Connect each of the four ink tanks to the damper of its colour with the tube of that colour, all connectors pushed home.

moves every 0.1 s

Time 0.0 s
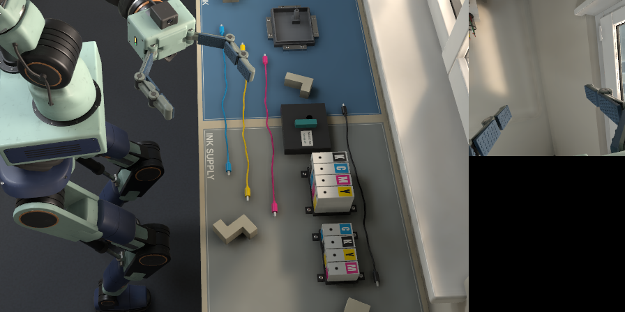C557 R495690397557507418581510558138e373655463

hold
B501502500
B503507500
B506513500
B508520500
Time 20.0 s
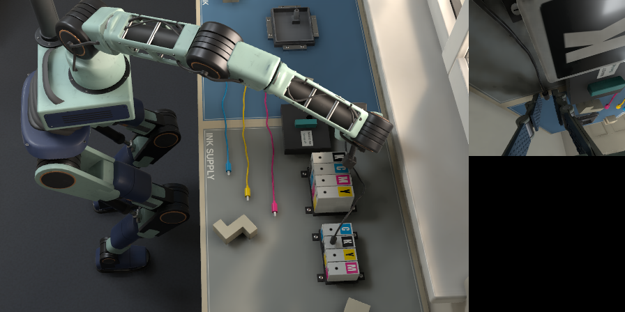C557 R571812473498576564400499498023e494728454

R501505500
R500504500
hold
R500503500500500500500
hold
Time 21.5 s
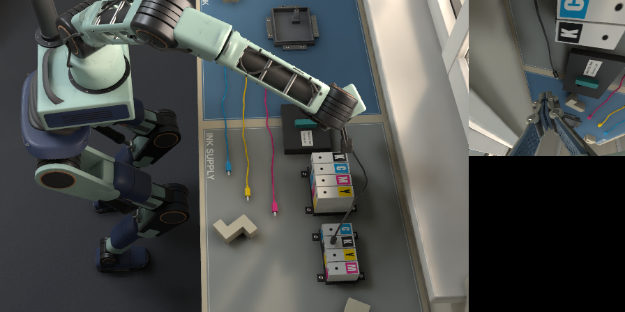C557 R564784463524578558416547471000e471701449

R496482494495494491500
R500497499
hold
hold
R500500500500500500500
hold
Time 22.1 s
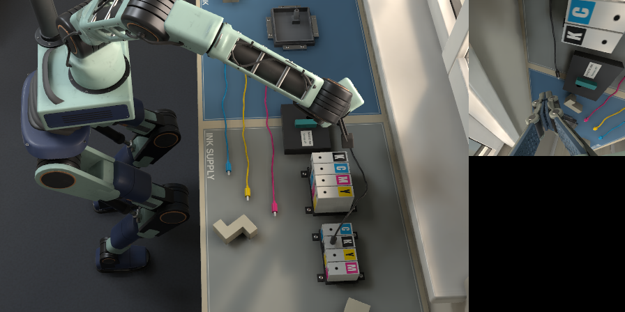C557 R564782462525579556419549468000e467698450

R498501501500500502510
R493503503502501506507
R491508506503502511510
R494516508503503515500
R500525509503503518512
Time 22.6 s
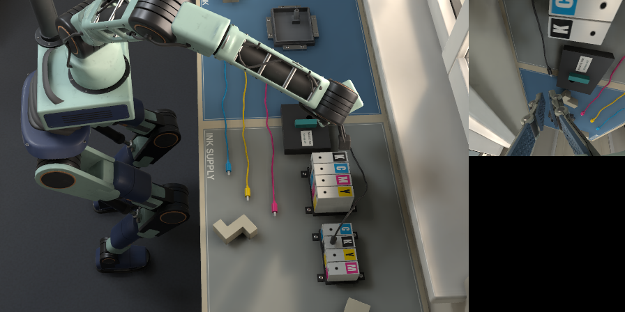C557 R561785464515580558412538472011e472701450

R508533509502504519500
R514536508501504518506
R515532508500503514500
R513525506499502511500
R509517504499501507500
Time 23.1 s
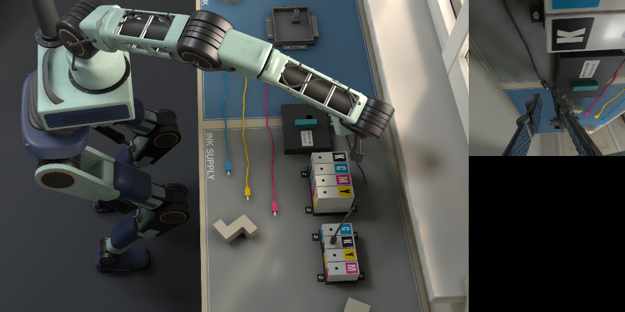C557 R567802468494580559403509477023e491722454

R506511503500501503500
R503504501500501501500
hold
hold
hold
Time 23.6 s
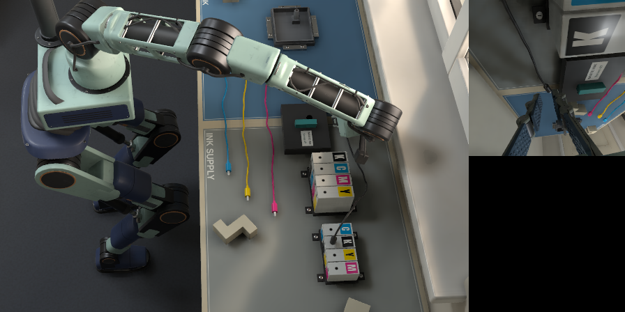C557 R569805469492580559403506478023e494727455

R499505503
R498510507500499500500
R498512507
R499512505
R499512504
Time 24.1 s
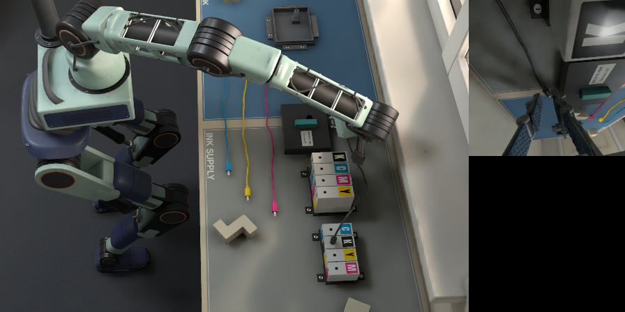C557 R568810472491580559403506477023e494727455

R500511504
R500507502
hold
hold
R500502500500500500477
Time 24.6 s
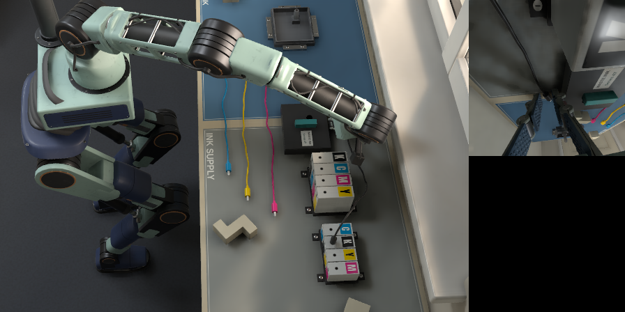C557 R568812473491580559403506477022e494728455

hold
hold
hold
hold
hold
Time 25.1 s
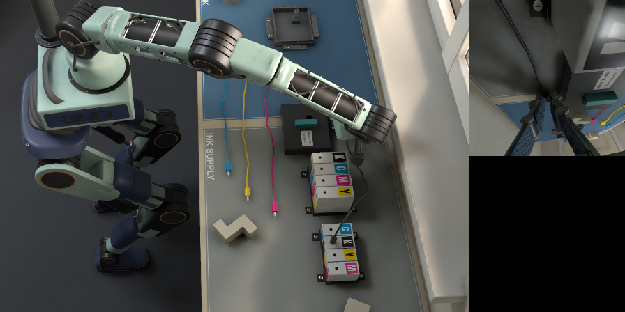C557 R568812473491580559403506477012e494728455

hold
hold
R500492496500499497500
R500481491501498494500
R499469486501496489500
R497463484501493485500
